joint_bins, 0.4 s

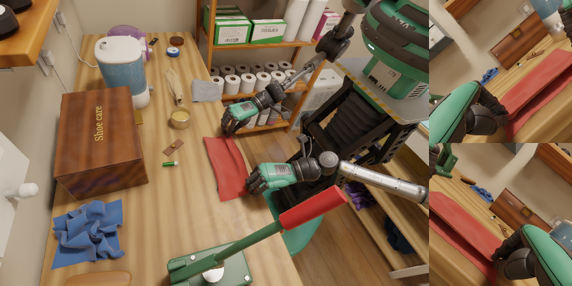R joints -19 16 -23 106 -28 -24 40, 402 -107 30, 42 8 -90, 89 17 43, 0, tips 13 42 124, 22 49 125, 2 48 125, -13 47 122, -28 48 110. L joints -2 38 -49 106 -42 -39 79, 399 104 31, 43 -8 -90, -88 17 -43, 0, tips 15 -43 125, 21 -50 126, 4 -50 126, -12 -47 122, -28 -48 110. Torso joints 440. Base. Camera 647 362 614, -24 -58 -78, -96 27 10

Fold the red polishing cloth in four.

127 128 128 128 128 129 128 0 128 128 128 128 128 128 128 128 128 128 128 128 128 128 128 127 128 128 128 126 128 129 0 128 128 128 128 128 128 128 128 128 128 128 128 128 128 128 128 128 128 128
